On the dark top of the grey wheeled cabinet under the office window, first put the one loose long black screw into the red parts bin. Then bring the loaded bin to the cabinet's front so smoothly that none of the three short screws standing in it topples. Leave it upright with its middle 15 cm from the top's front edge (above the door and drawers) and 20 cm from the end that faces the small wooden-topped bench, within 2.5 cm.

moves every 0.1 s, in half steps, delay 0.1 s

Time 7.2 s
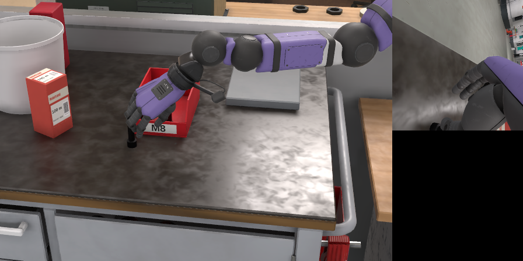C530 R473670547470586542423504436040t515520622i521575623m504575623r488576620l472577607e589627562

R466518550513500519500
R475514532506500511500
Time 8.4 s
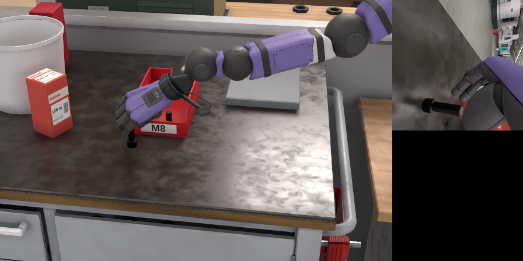C530 R464679561460578549423501436029t515526622i521570623m504570623r488568620l472568607e585623567

R493510507t500504500i500497500m500496500r500494500l500496500
Rt500504500i500497500m500496500r500494500l500497500
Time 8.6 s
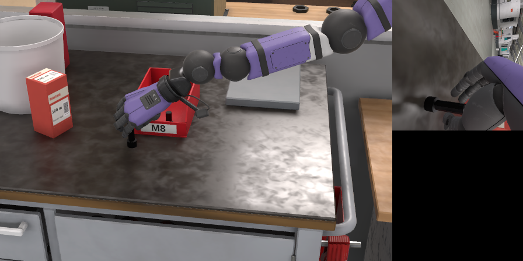C530 R463681562460578548423500436025t515528622i521568623m504567623r488564620l472565607e583621567

Rt500504500i500496500m500496500r500494500l500496500
Rt500505500m500496500r500494500
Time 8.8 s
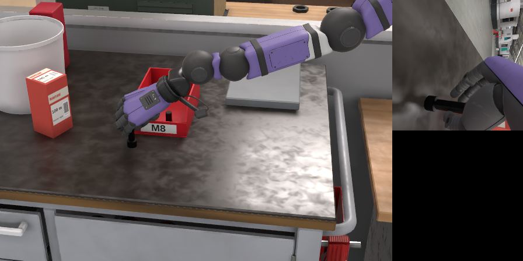C530 R463681562460578548423500436020t515530622i521566623m504564623r488560620l472562607e583620567

Rt500505500i500496500m500496500r500494500l500497500
Rt500505500i500496500m500496500r500494500
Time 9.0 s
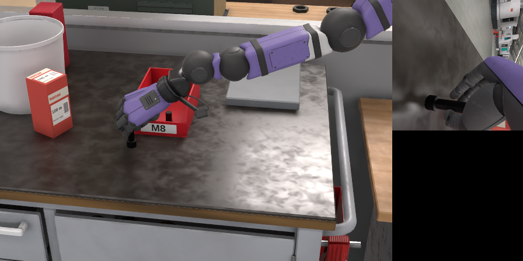C530 R463681562460578548423500436015t515533622i521564623m504562623r488556620l472560607e583620567

Rt500505500i500496499m500496500l500498500
Rt500501499i500501500m500499500r500502500
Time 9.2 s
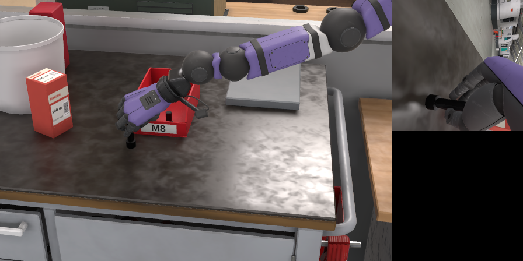C530 R463681562460578548423500436012t515535623i521562623m504561623r488553620l472559607e583620567

Rt501507497i500498500m500499499r500505500
Rt501514494i499494499m500497498
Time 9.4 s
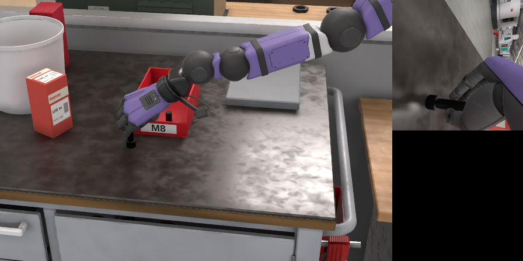C530 R463681562460578548423500436012t515535622i521563623m504561623r488554620l472558607e583620567

Rt502516494i499491498m500495498
Rm500494498
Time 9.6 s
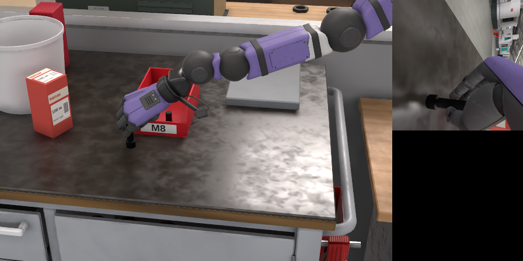C530 R463681562460578548423500436010t516537621i521562623m504561623r488557620l472558607e583620567

Rt501514495i500490498m501493498r500499500
Rt500509497i500493498m501495498
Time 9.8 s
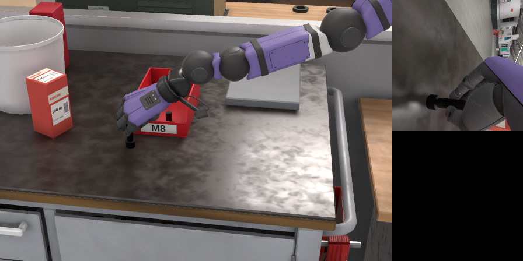C530 R463681562460578548423500436009t516537621i521562623m504561623r488557620l472558607e583620567

hold
hold
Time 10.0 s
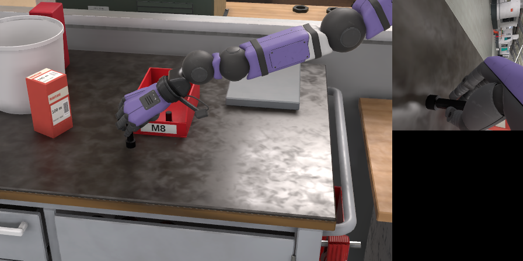C530 R463681562460578548423500436009t515536622i521561623m504560623r488556620l472558607e583620567

R500494500t501511496i500495499
R502484500
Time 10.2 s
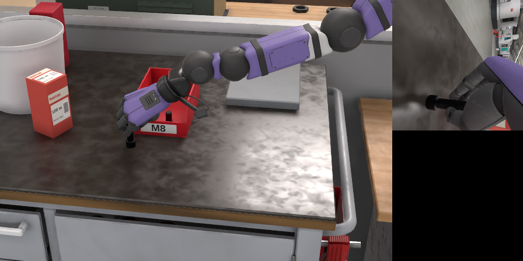C530 R463681562460578548423500436009t515536622i521561623m504560623r488556620l472558607e583620567

R501468504
R504452509500502500500
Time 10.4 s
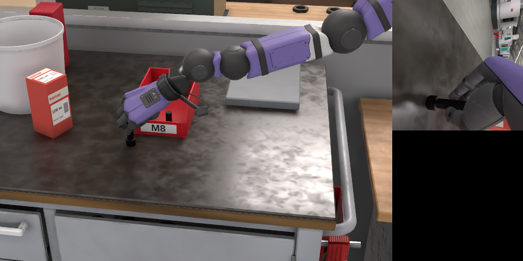C530 R463679562460578548423500436009t516536622i522561623m504560623r488556620l472558607e583621567

R508432522500510500500i499494499
R513424535500516500500t501513495i499493498m500495498
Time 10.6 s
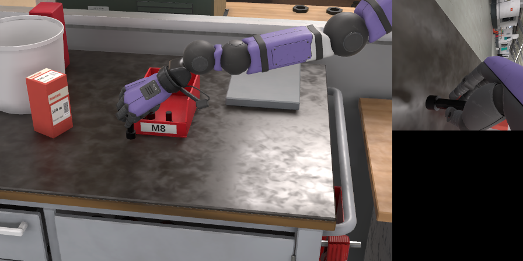C530 R463675563460578548423500436009t516536622i522561623m504560623r488556620l472558607e585623568

R518434553500526500500t501515494i499492498m500494498
R526456566500534500500
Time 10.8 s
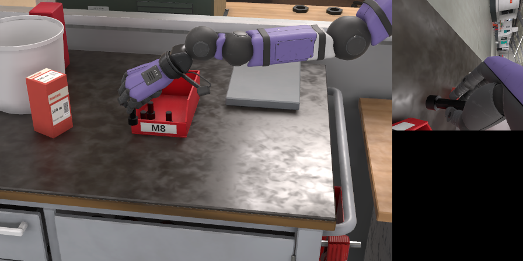C530 R465666567464578551419500442009t516537622i521562623m504560623r488556620l472558607e586625568

R529472571500538500500t501515494
R528478573500540500500m500494497
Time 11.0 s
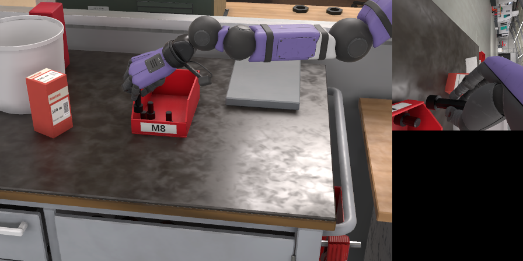C530 R468662575470578555412500453009t516537622i521562623m504560623r488556620l472558607e587626568

R528480575502540500500
R528478573502540500500
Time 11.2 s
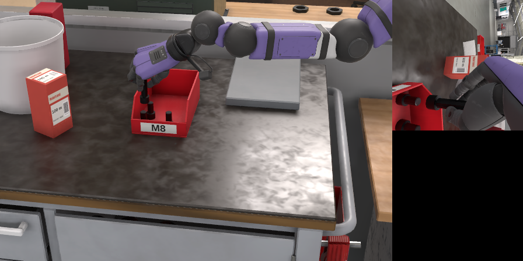C530 R471660582478578558406500465009t516537622i521562623m504560623r488556620l472558607e587627567

R528478573502540498500
R526476574502540498500
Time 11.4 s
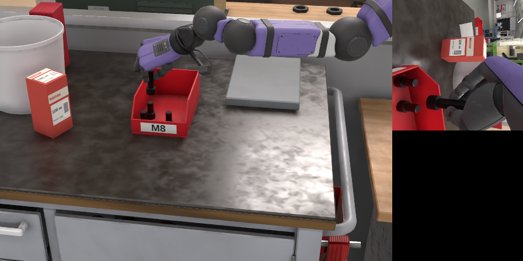C530 R475658590486578561402499478009t516537622i521562623m504560623r488556620l472558607e587625567

R526478576502540498500
R528482577500540500500
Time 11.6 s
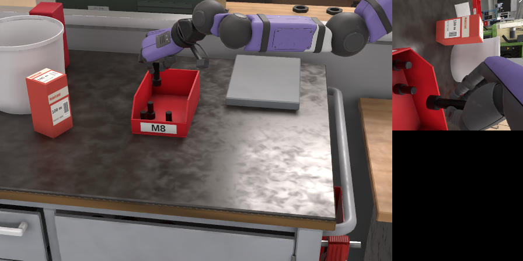C530 R478655597495578562400500492009t516537622i521562623m504560623r488556620l472558607e585623567

R525506568500536500500
R522534555500530498500
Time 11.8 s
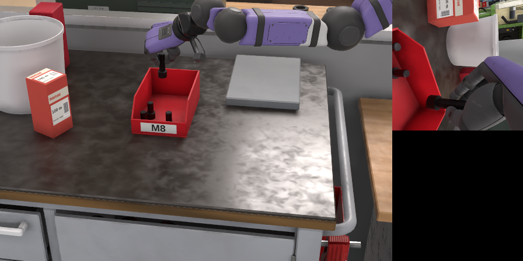C530 R481654605503578562400499506009t516537622i521562623m504560623r488556620l472558607e582620568

R513556535502520498500
R506560522502510500500
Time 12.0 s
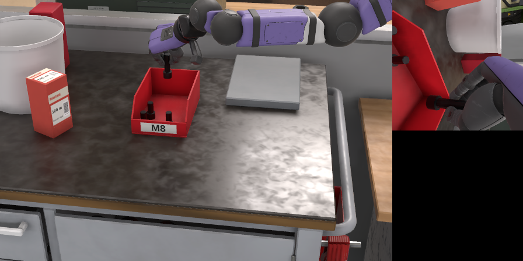C530 R483659610510578562401500515009t516537622i521562623m504560623r488556620l472558607e581618569

R504552509
R503534505500502500500
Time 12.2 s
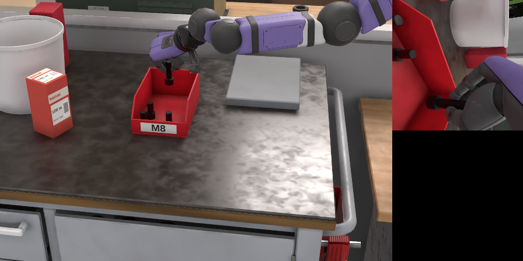C530 R484665612511578562402500518009t516537622i521562623m504560623r488556620l472558607e581617570

R498514500t500514495i499491498
hold
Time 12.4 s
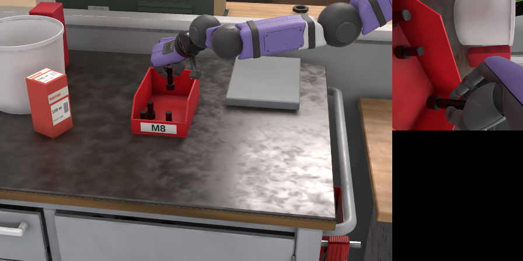C530 R484668612512578562402500519009t516537622i521562623m504560623r488556620l472558607e581618570

hold
hold
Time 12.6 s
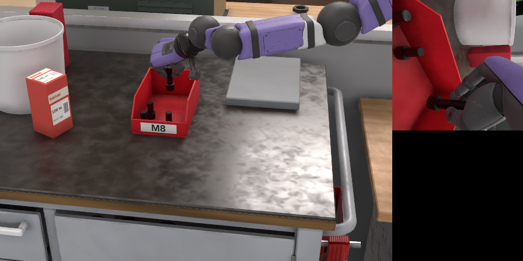C530 R484668612512578562402500519009t515537622i521561622m504560623r488556620l472558607e581618570

R500508500
R500516500
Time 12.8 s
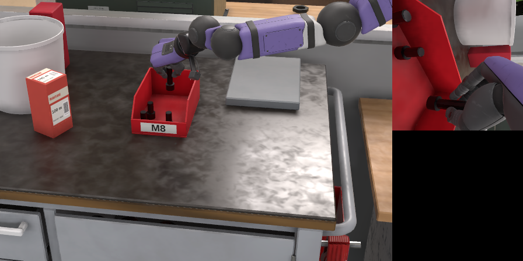C530 R484668612512578562402500519009t515537622i520561622m504560623r488556620l472558607e581618570

R502530500
R502536500
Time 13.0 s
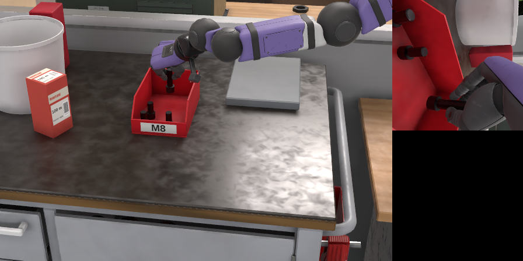C530 R484670612512578562402500518009t515537622i520561622m504560623r488556620l472558607e581618570

R500540500
R500534500
